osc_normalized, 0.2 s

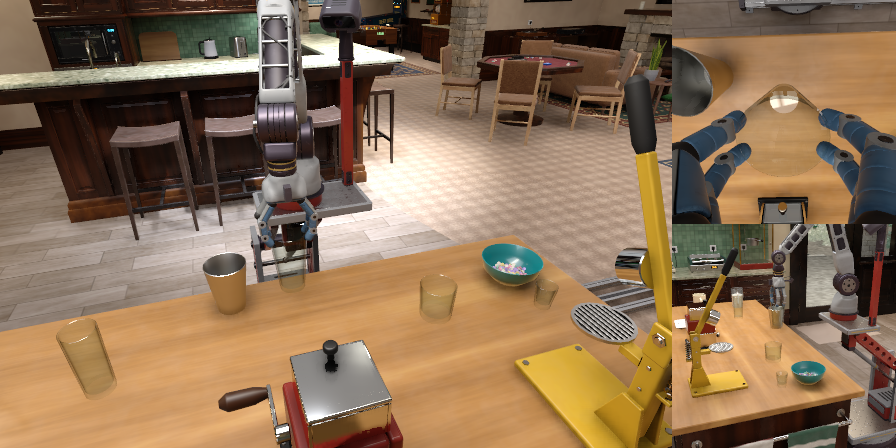R 583 -92 202, 1 0 -100, 0 100 0, 68, tips 19 -43 146, 18 41 146, -18 41 146, -18 -43 146. Base. Camera 1404 -209 673, -85 24 -48, 28 96 -2

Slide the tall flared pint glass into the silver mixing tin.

[-0.039, -0.105, 0.265, 0.000, 0.000, 0.000, 0.15, 0.000, 0.000, 0.000, 0.000, 0.000, 0.000, 0.000, 0.000, 0.000, 0.000, 0.000, 0.000, 0.000, 0.000, 0.000]
